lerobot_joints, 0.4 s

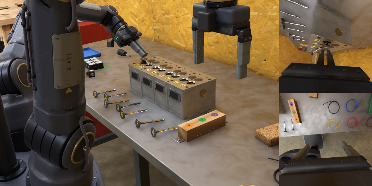R joints -25 0 -26 88 -20 91 -1, 376 -320 1170, 0 0 -100, 0 -100 0, 110. L joints 39 47 25 60 16 74 83, 599 319 1000, 24 -75 -61, 94 34 -5, 8. Torso joints 520. Camera -115 -812 1416, 47 78 -40, 84 -54 -7
{"right_j1.pos": -25.3, "right_j2.pos": 0.4, "right_j3.pos": -25.6, "right_j4.pos": 88.4, "right_j5.pos": -19.9, "right_j6.pos": 91.1, "right_j7.pos": -0.8, "right_grip.pos": 100, "left_j1.pos": 39.0, "left_j2.pos": 46.9, "left_j3.pos": 25.1, "left_j4.pos": 59.5, "left_j5.pos": 16.0, "left_j6.pos": 74.1, "left_j7.pos": 82.8, "left_grip.pos": 7, "t1.pos": 519.8}

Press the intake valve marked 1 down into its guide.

{"right_j1.pos": -25.3, "right_j2.pos": 0.5, "right_j3.pos": -25.6, "right_j4.pos": 88.4, "right_j5.pos": -19.9, "right_j6.pos": 91.1, "right_j7.pos": -0.8, "right_grip.pos": 100, "left_j1.pos": 39.1, "left_j2.pos": 47.4, "left_j3.pos": 25.0, "left_j4.pos": 59.7, "left_j5.pos": 16.0, "left_j6.pos": 73.7, "left_j7.pos": 82.3, "left_grip.pos": 6, "t1.pos": 519.8}
